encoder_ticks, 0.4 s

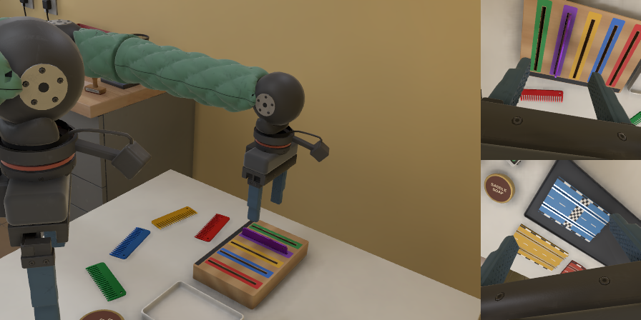R joints -2 113 5 109 112 -85 20, 607 -609 265, 0 0 -100, 0 -100 0, 110. L joints 92 -15 -88 34 90 -92 0, 948 -291 116, 0 0 -100, -76 -65 0, 70. Torso joints 526. Camera 661 -1048 613, 26 85 -45, 96 -25 8
2024,3336,2108,3291,3327,1083,2274,110,3095,1880,1044,2439,3072,1005,2048,70,526

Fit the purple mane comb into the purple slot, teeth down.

2023,3336,2109,3291,3327,1083,2274,110,3113,1876,1061,2430,3072,983,2044,70,526
